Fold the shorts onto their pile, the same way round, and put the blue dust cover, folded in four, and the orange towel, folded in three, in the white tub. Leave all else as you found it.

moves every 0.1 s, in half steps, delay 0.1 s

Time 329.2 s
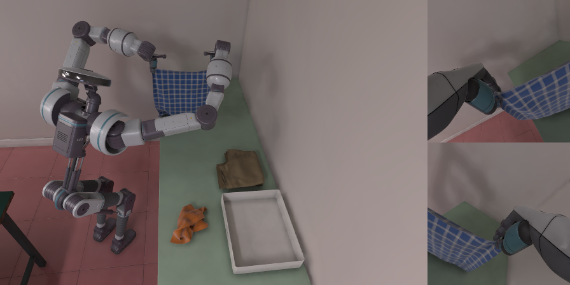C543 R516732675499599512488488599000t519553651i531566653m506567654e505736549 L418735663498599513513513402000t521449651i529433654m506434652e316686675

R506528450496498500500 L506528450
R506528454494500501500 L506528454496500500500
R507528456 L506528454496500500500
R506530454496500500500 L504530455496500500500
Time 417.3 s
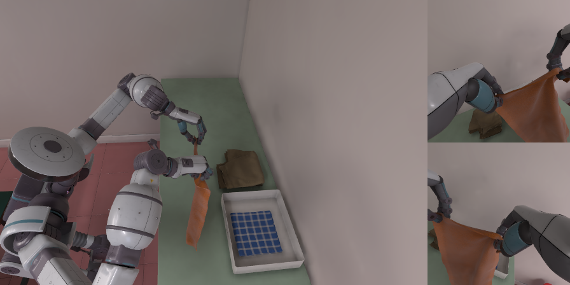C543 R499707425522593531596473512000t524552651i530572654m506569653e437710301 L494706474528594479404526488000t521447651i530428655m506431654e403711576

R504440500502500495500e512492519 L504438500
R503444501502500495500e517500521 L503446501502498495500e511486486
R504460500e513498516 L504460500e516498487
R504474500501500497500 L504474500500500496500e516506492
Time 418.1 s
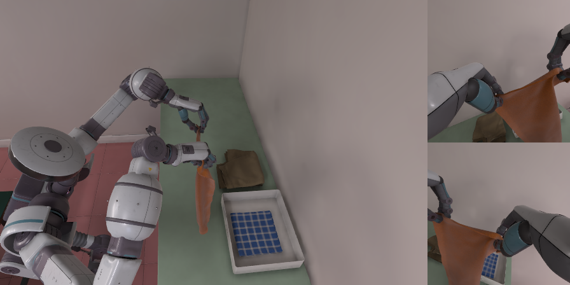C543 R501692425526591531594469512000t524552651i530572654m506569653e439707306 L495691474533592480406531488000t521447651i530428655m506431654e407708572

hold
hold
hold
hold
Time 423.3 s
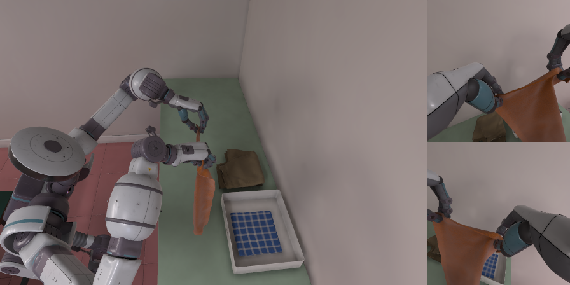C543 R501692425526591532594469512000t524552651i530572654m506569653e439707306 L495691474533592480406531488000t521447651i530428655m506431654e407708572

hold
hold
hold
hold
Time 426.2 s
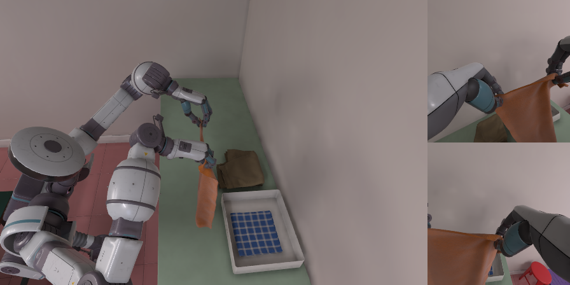C543 R504690426537588530592471473000t523552651i530572654m506569653e441699314 L498682474531593480405531495000t522447651i530428655m506431654e410705569

hold
hold
hold
hold
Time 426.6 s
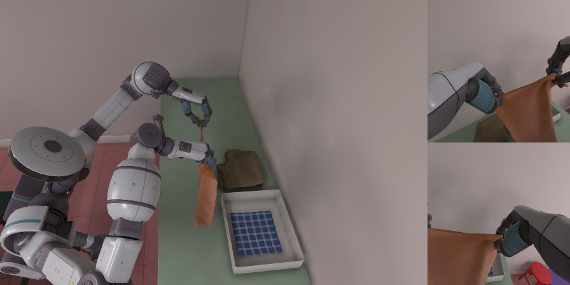C543 R504690426537588530592471473000t523552651i530572654m506569653e441699314 L498682474531593479405531495000t522447651i530428655m506431653e410705569

hold
hold
hold
hold
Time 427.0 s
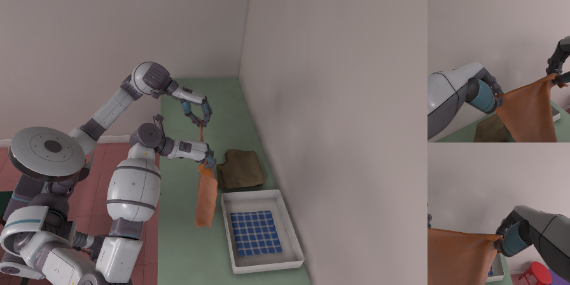C543 R504690426537588530592471473000t523552651i530572654m506569653e441699314 L498682474531593480405531495000t522447651i530428655m506431653e410705569

hold
hold
hold
hold
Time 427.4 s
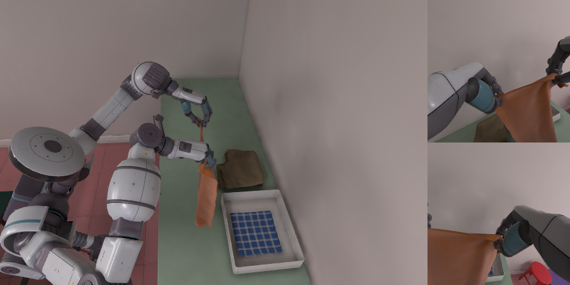C543 R504690426537588530592471473000t523552651i530572654m506569653e441699314 L498682474531593479405531495000t522447651i530428655m506431653e410705569

hold
hold
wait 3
B504499500
B515495500
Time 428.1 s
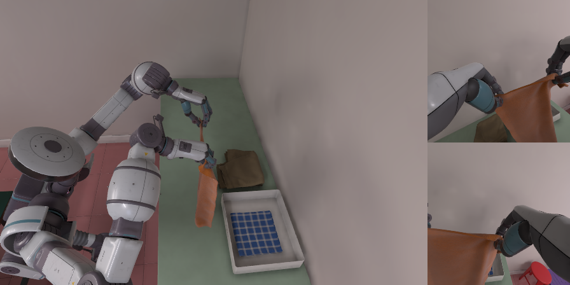C543 R504690426537588530592471473000t523552651i530572654m506569653e441699314 L498682474531593480405531495000t522447651i530428655m506431653e410705569

R504502498501500502500 B530491500
B543487499
R521512496 B552484499
B556483499
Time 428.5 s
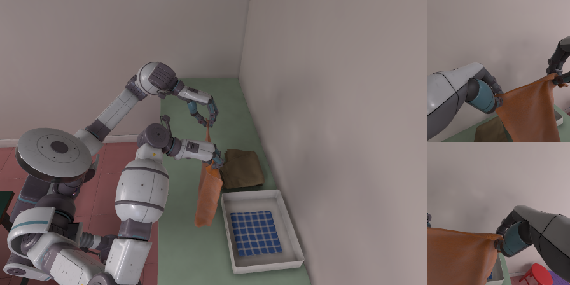C543 R513689424537588530592471473000t523552651i530572654m506569653e452699311 L507681472532593479405531495000t522447651i530428655m506431653e421705567

B555484500
B549485500
B539488500
B526492499
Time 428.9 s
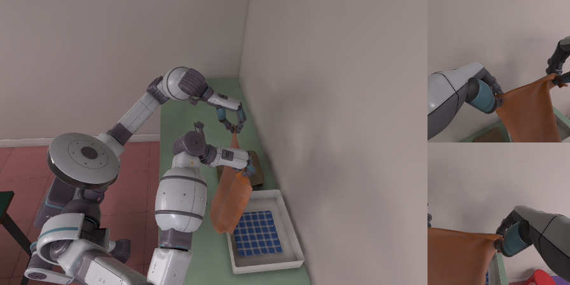C543 R540691419536589530592472473000t523552651i530572654m506569653e476700307 L535683467531593480405530495000t522447651i530428655m506431653e446705562

B511497499
hold
hold
hold
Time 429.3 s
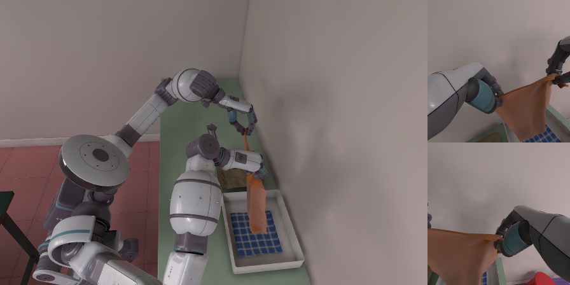C543 R548691417536589530592472473000t523552651i530572654m506569653e483700306 L542683465530593479405530495000t522447651i530428655m506431653e453705560

hold
hold
hold
hold
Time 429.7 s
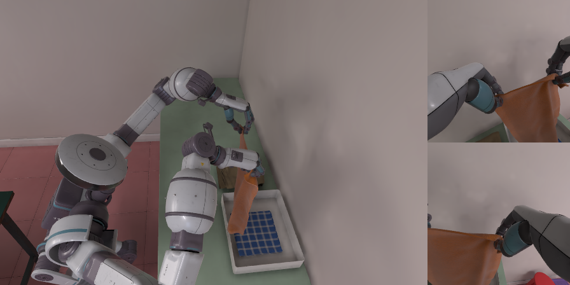C543 R546691417536588530592472473000t523552651i530572654m506569653e483699306 L540682466531593479405531495000t522447651i530428655m506431653e452705561

hold
hold
hold
R509500500 L511500499
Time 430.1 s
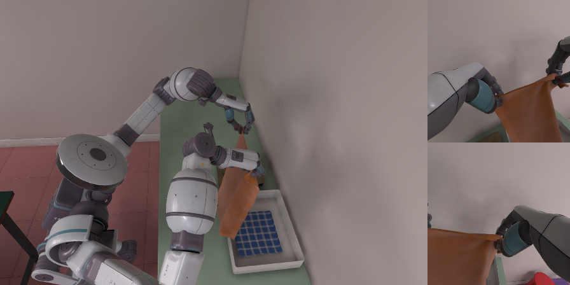C543 R546690418536588530592471473000t523552651i530572654m506569653e483699306 L540682466531593479405531495000t522447651i530428655m506431653e453705561

R515498499 L517498498
R522496500 L522496500
R529494499 L528494502
R533492499 L534494501
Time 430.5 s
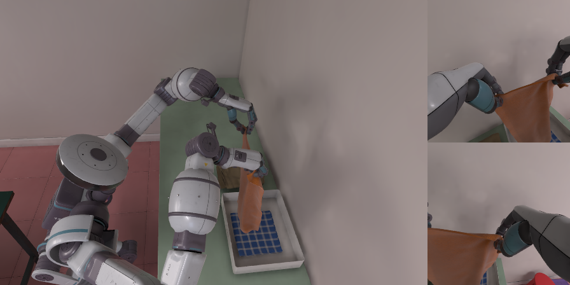C543 R549690417536588530592472473000t523552651i530572654m506569653e484700306 L543682465531593479405530495000t522447651i530428655m506431653e454705559

R538492499 L539494498
R538494501 L539496498
R538496501e505500506 L538496501e512494485
R537498502502498499500e504498509 L538496501
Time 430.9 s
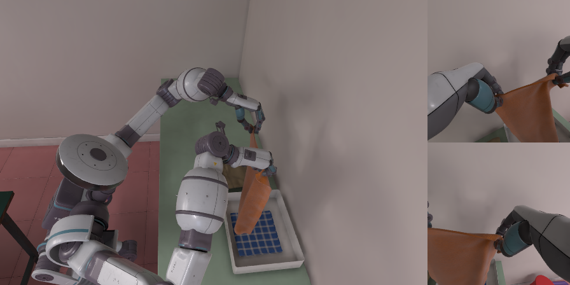C543 R557689417536589529592472473000t523552651i530572654m506569653e486700309 L551681465530593479405530495000t522447651i530428655m506431653e458705556

R536496500 L537496502
R537496502 L538498504
R538498504 L539500503
R538500505 L540502504
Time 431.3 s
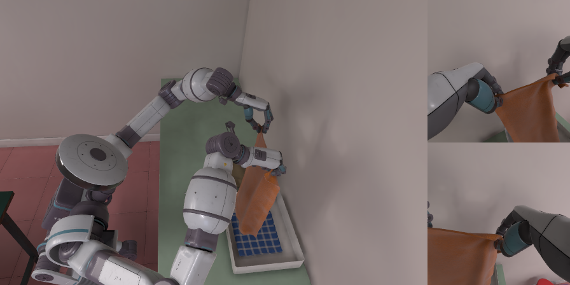C543 R565688418535588530592472474000t523552651i530572654m506569653e487701311 L559680466530593479405530495000t522447651i530428655m506431653e461704552

R539500503 L538502505
R538502505 L540500504e510500488
R540504504 L540502504
R543504505e511502517 L541502506
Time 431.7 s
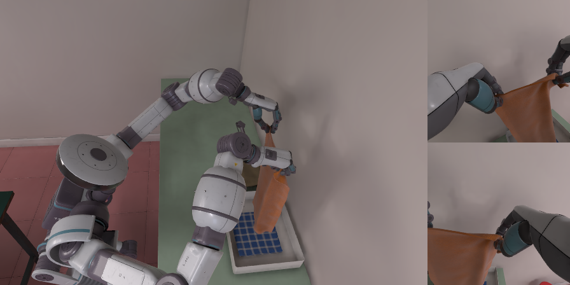C543 R573688419535588530592472474000t523552651i530572654m506569653e490702314 L568680466530593479405530495000t522447651i530428655m506431653e465704549

R544506507e508498516 L546506506
R544506507 L546508506
R543508505 L544510507
R542508504 L541510506
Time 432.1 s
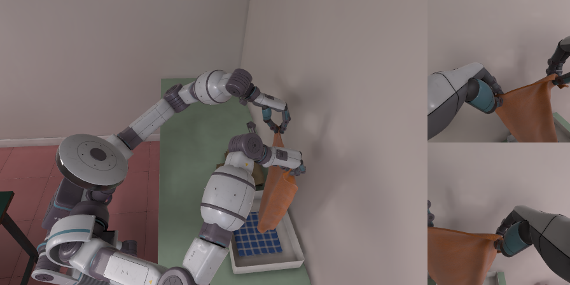C543 R583689420535589530592472474000t523552651i530572654m506569653e493702318 L578681468530593479405530495000t522447651i530428655m506431653e468705545

R540510504 L540510504
R536512504 L536510504
R533512504 L533512504
R529512504 L529514504e505502493
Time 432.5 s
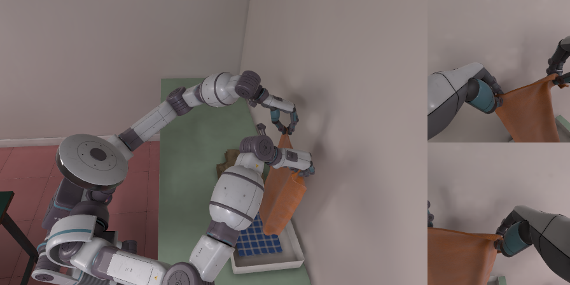C543 R591692421535589530592472474000t523552651i530572654m506569653e495704322 L586683469530593479405530495000t522447651i530428655m506431653e472706541

R524514504e503502505 L524514504
R520520504 L520518504
R517522503 L517524503
R517532503500500500500 L515534504
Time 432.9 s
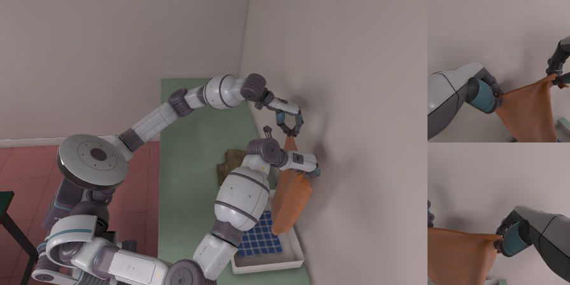C543 R597695422536588530592472474000t523552651i530572654m506569653e497705324 L592687469530593479405530495000t522447651i530428655m506431653e474707540

R514540502 L514540502
R512542501501500502500 L510542502501500502500
R504540500 L504540500499500503500
R497538499499500503500 L497538499
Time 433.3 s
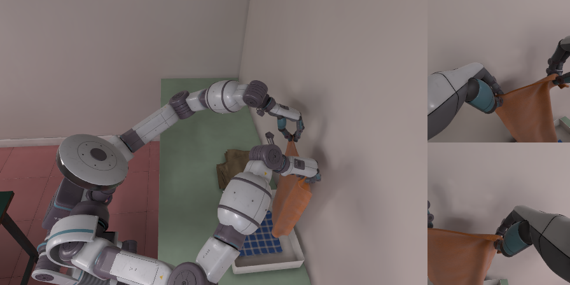C543 R600703422535589530592472474000t523552651i530572654m506569653e498710324 L595695470530593480405530495000t522447651i530428655m506431653e475712541

R490536498e497510486 L488536499499500503500
R484534499 L484536499
R479534497501500502500 L481534498e487510522
R480534496499500503500 L479532497501500502500
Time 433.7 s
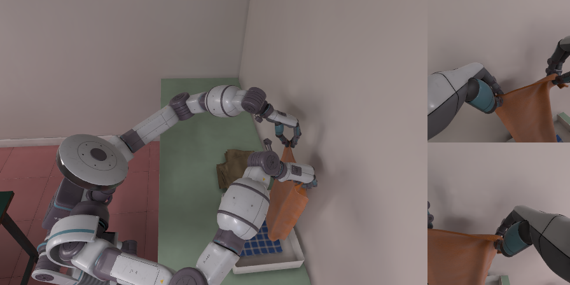C543 R599711422534589530593473474000t523552651i530572654m506569653e498713321 L593703470529593479404528495000t522447651i530428655m506431653e474716545

R480532496499500503500 L478530496500500504500
R480530496500500504500 L479532497
R479530497 L479532497499500503500
R476530496499500503500 L477530498499500503500
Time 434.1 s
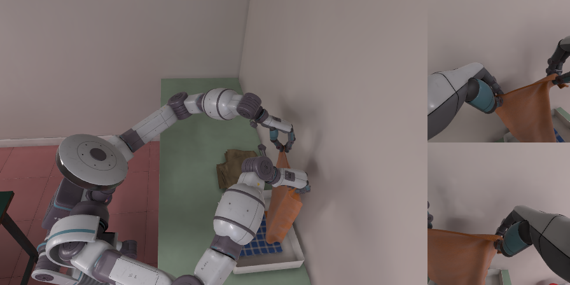C543 R594718421533590530593475474000t523552651i530572654m506569653e498716317 L589710469527594479404527495000t522447651i530428655m506431653e472719549

R474530497499500503500 L474528497500500504500
R473528496500500504500e492502484 L473528496
R473528496 L473528496499502503500
R473526496499498503500 L472528498499502503500
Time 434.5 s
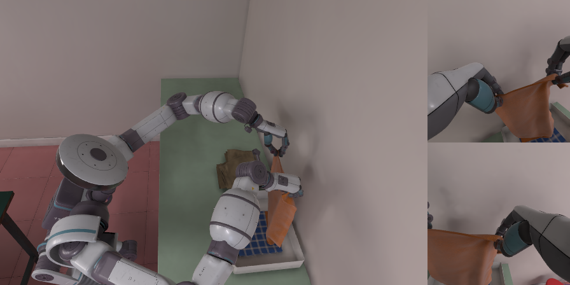C543 R589725421531590530594477474000t523552651i530572654m506569653e497718313 L583717468526594479403525495000t522447651i530428655m506431653e469722553

R473528496 L471528496500500504500
R473526496500500504500 L473528496500500504500e486506516
R471528496 L473526496500500504500e486506516
R471528496500500504500 L471526496e486506516
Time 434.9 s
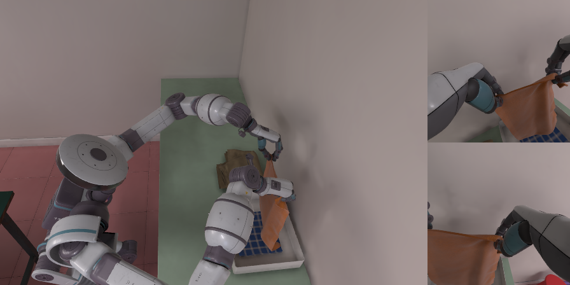C543 R583731420529591530594478474000t523552651i530572654m506569653e495721309 L577723468524595479403523495000t522447651i530428655m506431653e467725556

R473526496 L471526496499500503500
R474528497499500503500 L472528498498500505500
R474528497497500504500 L474528497
R476528496500500504500 L474528497
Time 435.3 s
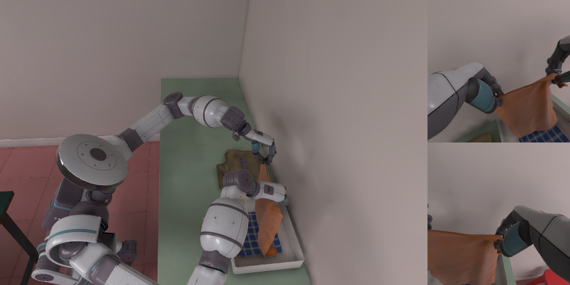C543 R576737419527592529594480474000t523552651i530572654m506569653e494723306 L571729467522595478402521495000t522447651i530428655m506431653e464727560

R473528496500500504500 L474528497499500503500
R473526496e494506487 L473526496500500504500
R472526498499500503500e493500490 L473526496
R473528496500500504500 L471528496499500503500
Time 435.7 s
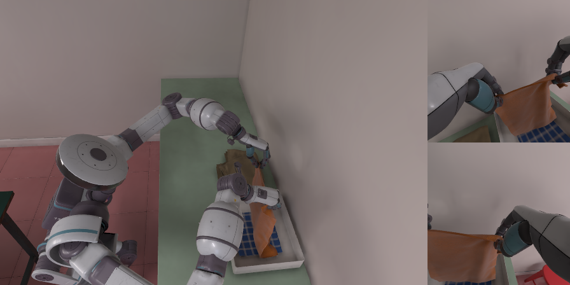C543 R571743418525592529595482474000t523552651i530572654m506569653e493725304 L566735466520596478402519494000t522447651i530428655m506431653e462729563

R473528496 L472530498500500504500
R474524497499500503500 L474526497e485504514
R473528496499500503500 L473526496500502504500
R471528496500500504500 L471526496
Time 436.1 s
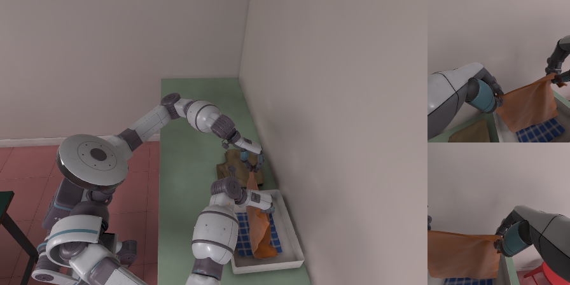C543 R565749418524593529595484474000t523551651i530572654m506569653e491727301 L560741466518596478402517494000t522447651i530428655m506431653e459732565

R473526496 L472526498499500503500
R476524496499500503500 L474524497499500503500
R479522497i499485494 L478522496
R483516497499498503500 L483518497499500503500
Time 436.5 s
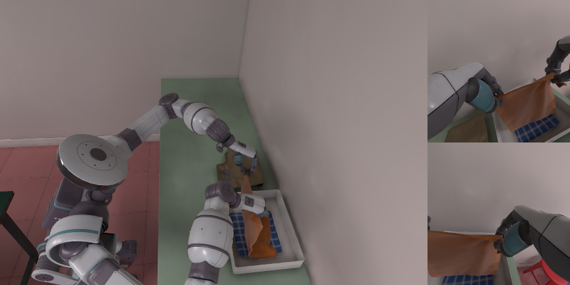C543 R559755417522593529595486474000t523551651i530572654m506569653e490729299 L554747465516596477401515495000t522447651i530428655m506431653e456734568

R487512497 L488512499
R493506499i500485494 L493506499501500502500
hold
hold
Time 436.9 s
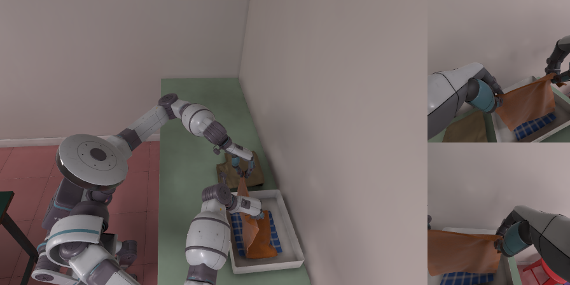C543 R556758416521594528596486475000t523552651i529572654m506569653e490731297 L551749464515596477401514495000t522447651i530428655m506431653e455735569

hold
hold
hold
hold
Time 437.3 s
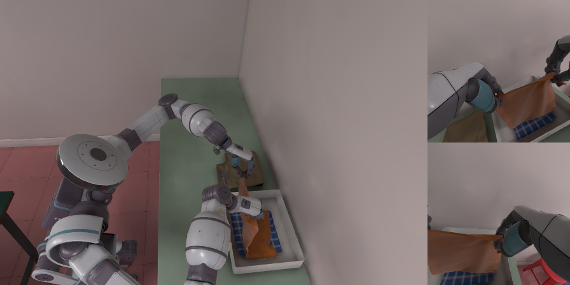C543 R556758416521594528596487475000t523551651i529572654m506569653e490730298 L551749464515596478401514495000t522447651i530428655m506431653e456735569

hold
hold
hold
hold
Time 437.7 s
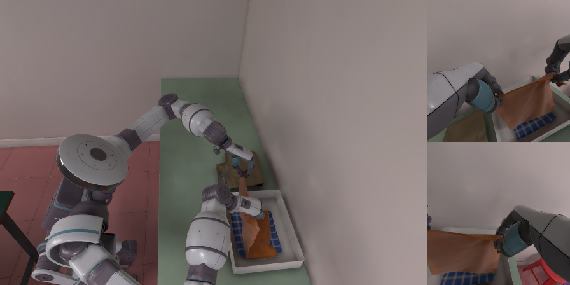C543 R556757416521594528596487475000t523551651i529572654m506569653e490730298 L551749464515596478401514495000t521447651i530428655m506431653e456735569

hold
hold
hold
hold
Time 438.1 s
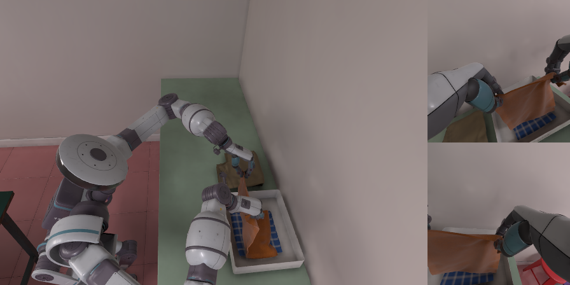C543 R556757416521594528596487475000t523551651i529572654m506569653e490730298 L551749464515596478401514495000t521447651i530428655m506431653e456735569

hold
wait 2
R503494501 L503494501
R505486502 L507486501
R510478502e502486508 L510480502499500498500
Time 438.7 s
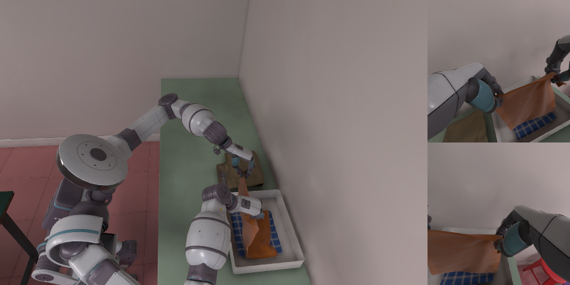C543 R556757416521594528596487475000t523551651i529572654m506569653e490730298 L551749464515596478401514495000t521447651i530428655m506431653e456735569

R512472501e500484504 L513476503501500497500
R514466502501502497500e501484506 L514470502501500497500
R517464503e502484508 L517466503501500497500e507482492
R517464503501500497500 L519466502e506478490
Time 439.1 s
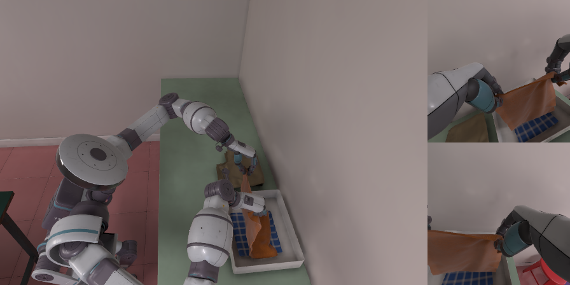C543 R559751417521593528596486474000t523552651i529572654m506569653e490727299 L554744465516596478401515495000t522447651i530428655m506431653e457733567

R519462502501500497500 L519464502500500496500
R518464500501500497500 L519466502
R517462503 L520464504
R518462504501500497500 L519466502501500497500
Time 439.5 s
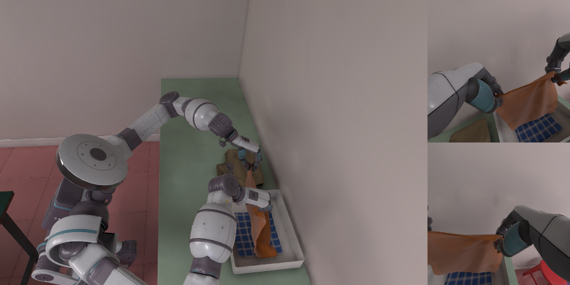C543 R563743417523593529595485474000t523552651i529572654m506569653e491724301 L558736465518596478402517495000t522447651i530428655m506431653e459729565

R520462504500500496500 L519466502500500496500
R519464502e501480511 L519466502
R519464502501502497500 L518464504500500496500
R517464503500500496500 L517464503
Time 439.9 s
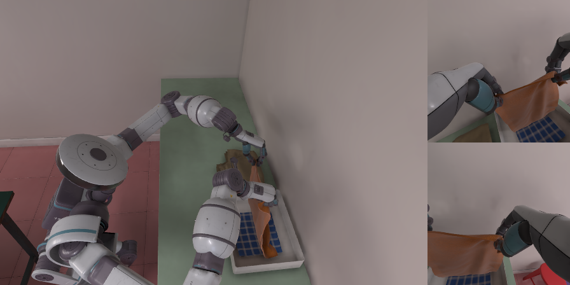C543 R567735418524593529595483474000t523552651i529572654m506569653e492721304 L562729466519596478402519495000t522447651i530428655m506431653e461727563

R517464503500500496500 L519464502500500496500
R519464502503500496500 L521464501e505480488
R521464501503500496500 L520462504500498496500
R519464502500500496500 L519462502
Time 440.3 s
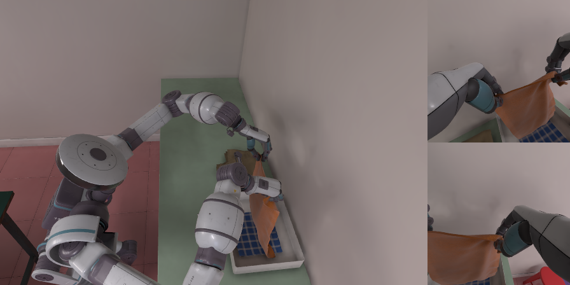C543 R571727418527592529595481474000t523552651i529572654m506569653e492718306 L566721466522595478402521495000t522447651i530428655m506431653e462723560

R520462504500500496500e500476513 L519462502502500495500
R520464504500500496500e502482513 L520466504
R519464502500500496500e503484514 L520466504500500496500
R521468503 L523466502500500496500
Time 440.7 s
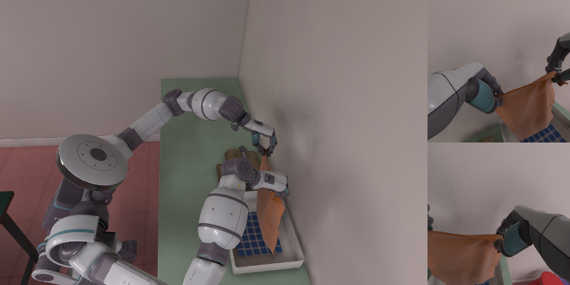C543 R575719419529591529594478474000t523552651i529572654m506569653e493715309 L570713467524595479403524495000t522447651i530428655m506431653e464720557

R523466502502500495500 L524466504
R524466504 L524466504501500497500
R524466504 L524468504500500496500
R526466503501500497500 L526466503
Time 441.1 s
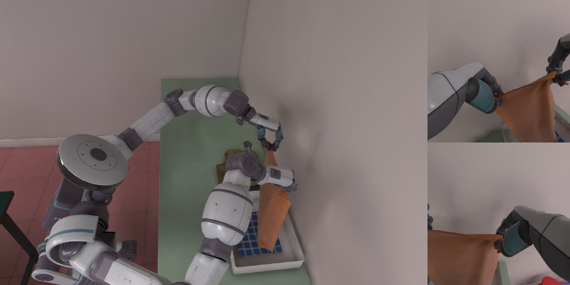C543 R581712420531590530594476474000t523552651i529572654m506569653e494712312 L575706468526594479403526495000t522447651i530428655m506431653e467717553

R527466504 L527468504501498497500
R529468504500500496500 L529468504501498497500e510480479
R529472504 L530472503500500496500e509484482
R530476503501502497500 L531474504500500496500e511488481
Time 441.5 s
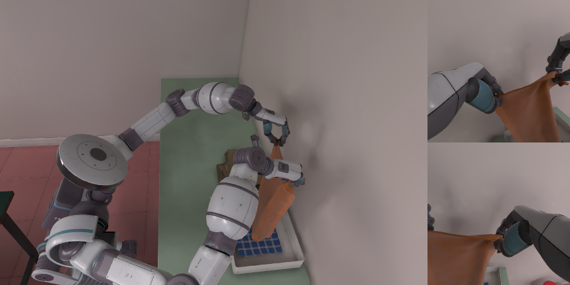C543 R586705420533590530593475474000t523552651i529572654m506569653e495710317 L581699468528594479404527495000t522447651i530428655m506431653e470713549

R531480504501502497500 L531480504e511492481
R536484504500500496500 L534484505501500497500
R537486506e505492520 L537488506501500497500
R536490504501500497500e505492518 L536490504500500496500
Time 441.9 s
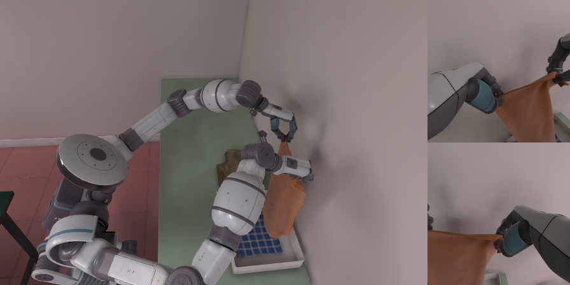C543 R594700421534589530593473474000t523552651i529572654m506569653e497708321 L588694469529593479404529495000t522447651i530428655m506431653e472711544

R531492504 L533492504
R524494504501500497500 L526494503
R517496503 L519498502
R509498500 L510498502
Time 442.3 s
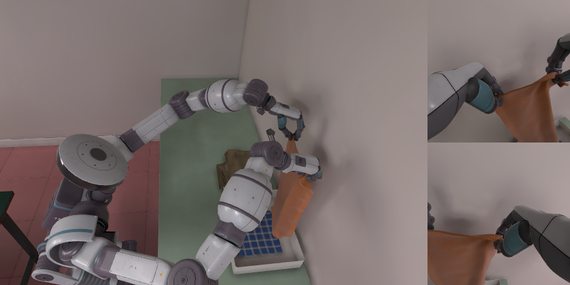C543 R600699422535589530592472474000t523552651i529572654m506569653e498707326 L595692470531593479405530495000t522447651i530428655m506431653e475711540

hold
L498498501
hold
hold
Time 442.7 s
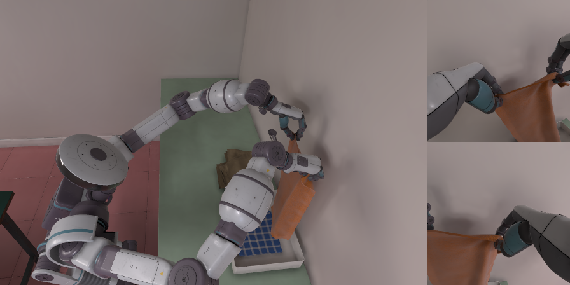C543 R602698422536589530592472474000t523552651i529572654m506569653e499707326 L597692470531593479405531495000t522447651i530428655m506431653e476711539

hold
hold
hold
hold
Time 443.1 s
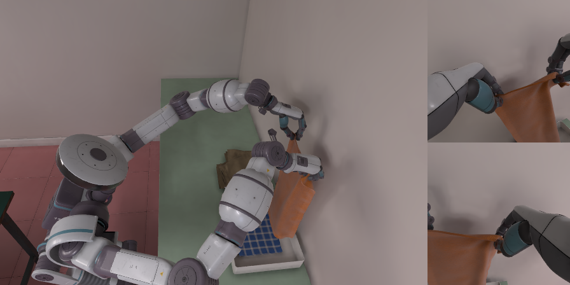C543 R602698422536588530592472474000t523552651i529572654m506569653e499707326 L597692470531593479405531495000t522447651i530428655m506431653e476711539

hold
R500500500
hold
hold
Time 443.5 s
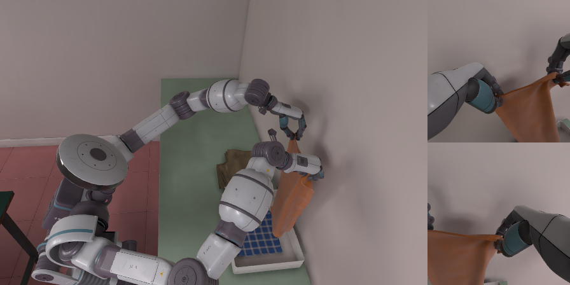C543 R602698422536588530592472474000t523552651i529572654m506569653e499707326 L597692470531593479405531495000t522447651i530428655m506431653e476711539

hold
hold
hold
hold
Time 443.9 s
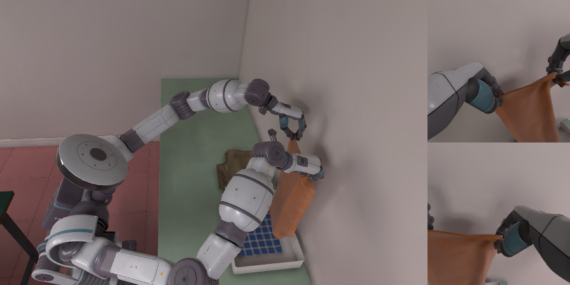C543 R602698422536588530592472474000t523552651i529572654m506569653e499707326 L597692470531593479405531495000t522447651i530428655m506431653e476711539

hold
hold
hold
hold
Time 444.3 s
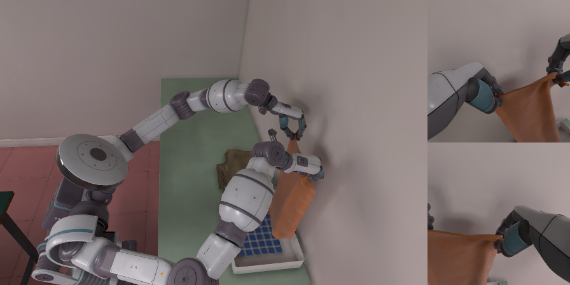C543 R602698422536588530592472474000t523552651i529572654m506569653e499707326 L597692470531593479405531495000t522447651i530428655m506431653e476711539

hold
hold
hold
hold
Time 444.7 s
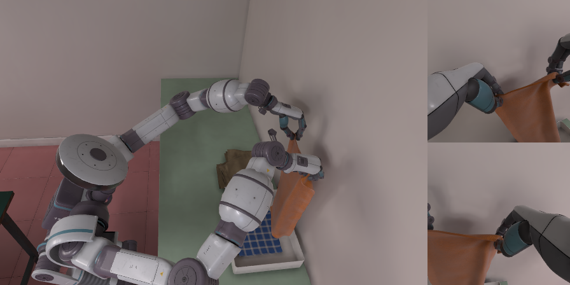C543 R602698422536588530592472474000t523552651i529572654m506569653e499707326 L597692470531593479405531495000t522447651i530428655m506431653e476711539

hold
hold
hold
hold
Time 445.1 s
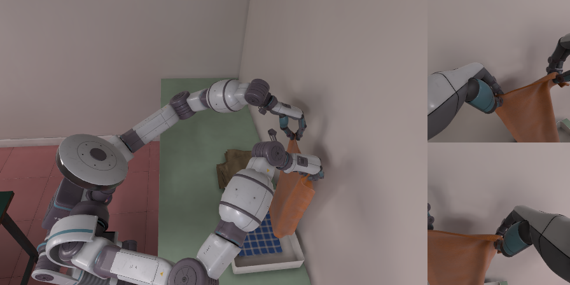C543 R602698422536588530592472474000t523552651i529572654m506569653e499707326 L597692470531593479405531495000t522447651i530428655m506431653e476711539

hold
hold
hold
hold
